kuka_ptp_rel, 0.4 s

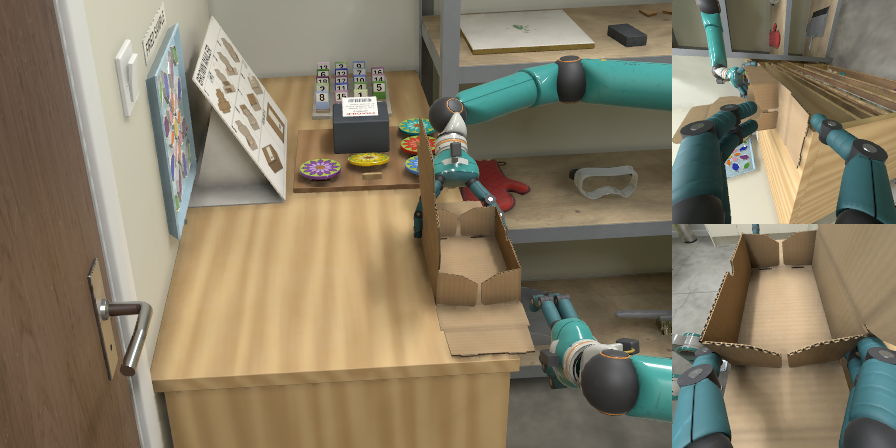R joints 94 68 -58 80 135 -62 19, 606 -118 30, 0 83 -57, 100 0 1, 126, tips 0 -74 145, 12 75 145, -12 74 146. L joints 59 83 -28 91 150 -64 -83, 536 235 49, 10 -93 -36, -3 36 -93, 59, tips 0 39 146, 12 -37 147, -12 -38 147. Torso joints 314. Base. Camera 820 1253 801, 0 -88 -48, -100 2 -4

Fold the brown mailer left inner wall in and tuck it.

R: PTP_REL {A1 -0.21, A2 -0.14, A3 -0.08, A4 -0.04, A5 -0.05, A6 0.14, A7 -0.12}
R: GRIP(116.4)
L: PTP_REL {A1 3.05, A2 -4.99, A3 -0.13, A4 2.01, A5 -6.46, A6 3.24, A7 6.32}
L: GRIP(60.2)
SET_torso({t1 2.0})
